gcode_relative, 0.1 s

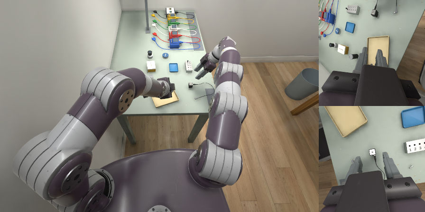R 594 -361 130, 8 45 -89, 98 -19 -1, 54. L 478 -158 181, 53 -41 -74, -82 0 -58, 24. Camera 10 -15 805, 51 -9 -86, -19 -98 0

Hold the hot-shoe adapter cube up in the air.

T1 G91 G1 X0.2 Y-0.5 Z-9.5
T2 G91 G1 X-0.1 Y0.0 Z-9.2
